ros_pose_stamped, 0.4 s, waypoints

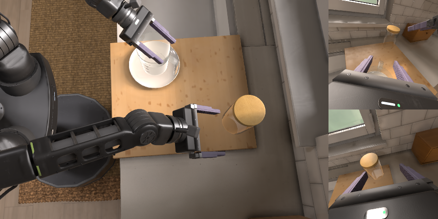R 738 -147 249, 78 1 -62, 1 -100 0, 110. L 606 137 208, 71 -46 -53, -54 -84 0, 71. Camera 580 -261 1021, 1 24 -97, 100 -6 0
right_pose: {position: {x: 0.7377, y: -0.1471, z: 0.2494}, orientation: {x: -0.900, y: -0.007, z: -0.436, w: 0.002}}
right_gripper: {position: 0.1100}
left_pose: {position: {x: 0.6060, y: 0.1368, z: 0.2084}, orientation: {x: 0.840, y: -0.247, z: 0.464, w: 0.136}}
left_gripper: {position: 0.0713}

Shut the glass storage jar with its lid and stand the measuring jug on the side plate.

right_pose: {position: {x: 0.7381, y: -0.1469, z: 0.2492}, orientation: {x: -0.900, y: -0.007, z: -0.436, w: 0.002}}
left_pose: {position: {x: 0.5818, y: 0.1436, z: 0.2538}, orientation: {x: 0.806, y: -0.234, z: 0.521, w: 0.153}}
left_gripper: {position: 0.1098}
